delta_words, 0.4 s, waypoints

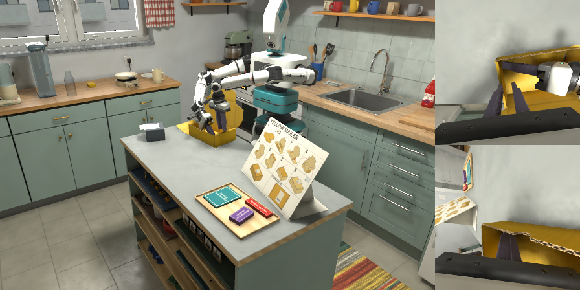R -12 790 1712, 44 62 -65, -25 78 57, 0. L 25 712 1737, 12 99 11, -66 0 75, 24. Base. Camera 808, 0 43 90, 100 0 0

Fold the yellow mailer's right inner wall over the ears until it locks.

R down 3 near 1 tipaway 0 L left 1 down 22 tipaway 0 B500500500
